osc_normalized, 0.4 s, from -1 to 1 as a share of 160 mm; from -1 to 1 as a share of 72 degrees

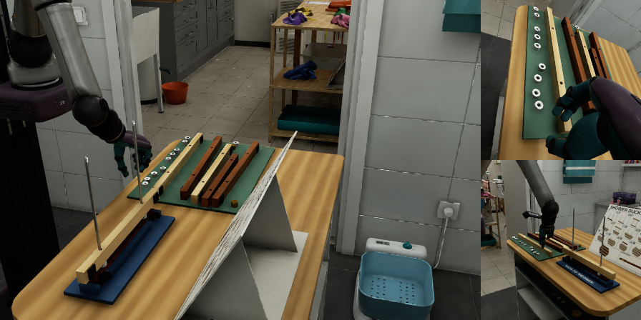R 406 -119 92, -7 4 -100, 44 90 0, 27, tips 15 26 124, 23 68 125, 6 68 125, -10 41 66, -21 39 60. Base. Camera 1011 -1160 689, -26 86 -44, 96 28 0

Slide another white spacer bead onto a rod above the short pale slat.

[0.029, 0.425, -0.047, -0.002, 0.013, 0.214, 0.43, 0.000, 0.000, 0.000, 0.000, 0.000, 0.000, 0.000, 0.000, 0.000, 0.000, 0.000, 0.000, 0.000, 0.000, 0.000, 0.000, 0.000, 0.000]
